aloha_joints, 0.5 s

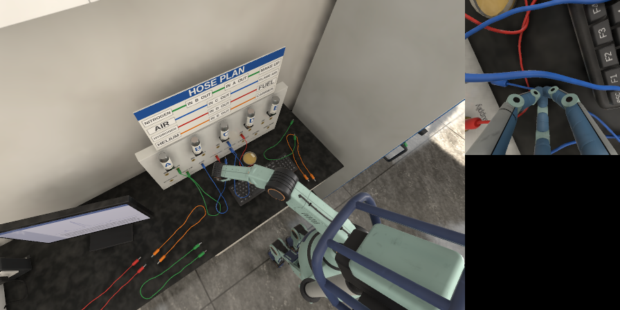R joints -26 55 69 150 -49 97, 592 212 18, 20 -26 -94, -59 74 -33, 0, tips 0 -6 149, 6 3 148, -5 3 148. Torso joints 268. Base. Camera 163 454 1216, 39 -26 -89, -53 -85 1
[-0.451, 0.955, 1.206, 2.611, -0.852, 1.702, 0.00, 0.000, -0.006, 0.149, 0.006, 0.003, 0.148, -0.005, 0.003, 0.148, 0.268, 0.000, 0.000, 0.000]

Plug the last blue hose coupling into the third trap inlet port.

[-0.483, 0.915, 1.265, 2.611, -0.849, 1.737, 0.12, 0.000, 0.014, 0.138, -0.015, -0.009, 0.134, 0.015, -0.009, 0.134, 0.268, 0.000, 0.000, 0.000]
